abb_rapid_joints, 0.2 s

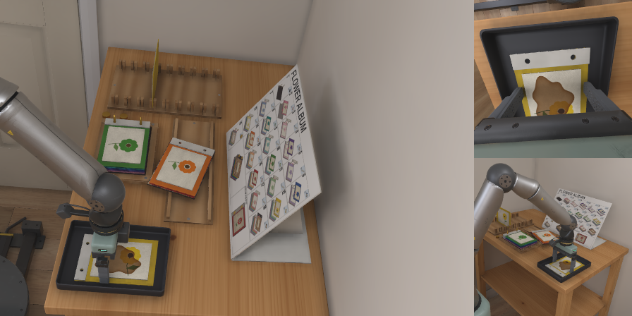R joints 17 22 0 107 0 51 -17, 497 -145 8, 0 0 -100, 1 100 0, 105. Torso joints 331. Camera 633 -842 1093, 10 69 -72, 99 -1 13
MoveAbsJ [17.2,21.9,-0.4,107.3,0.2,51.0,-16.9], vmax, fine, tool0;
g_MoveTo 105.1;
Set_torso [330.6];

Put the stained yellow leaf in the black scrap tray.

MoveAbsJ [17.3,21.8,-0.4,107.2,0.2,51.1,-17.0], vmax, fine, tool0;
